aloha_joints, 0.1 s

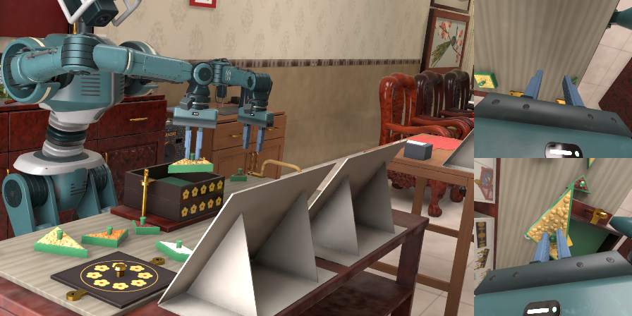R joints 105 17 -104 81 -79 86 -60, 518 -65 1048, 6 -8 -99, -85 -53 -1, 14. L joints 87 70 -86 104 90 -91 -57, 435 363 1002, -1 -1 -100, -100 1 1, 40. Torso joints 434. Base. Camera 1483 -1350 1406, -53 82 -22, 83 56 9
[1.521, 1.221, -1.506, 1.808, 1.567, -1.594, -0.990, 0.36, 1.838, 0.291, -1.815, 1.405, -1.386, 1.499, -1.051, 0.13, 0.434, 0.000, 0.000, 0.000]

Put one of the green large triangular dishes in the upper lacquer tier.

[1.521, 1.221, -1.506, 1.810, 1.566, -1.595, -0.989, 0.36, 1.868, 0.296, -1.800, 1.624, -1.359, 1.497, -0.722, 0.00, 0.434, 0.000, 0.000, 0.000]
